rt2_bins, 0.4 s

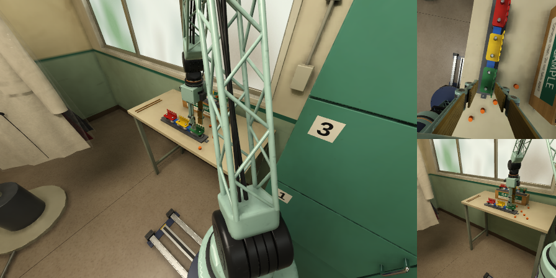R 541 -400 107, 0 0 -100, 4 -100 0, 53. Base. Camera 32 144 665, 45 -58 -68, -79 -61 0

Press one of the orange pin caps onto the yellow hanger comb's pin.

0 61 143 139 128 128 181 202 128 128 128
